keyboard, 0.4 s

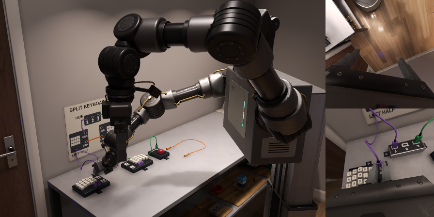R -327 752 1351, -56 65 52, 68 0 73, 12. L -100 322 705, 0 100 0, 7 0 -100, 110. Base. Camera 816, 0 30 95, 100 0 0

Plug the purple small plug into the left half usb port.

R> a1 f1 x12
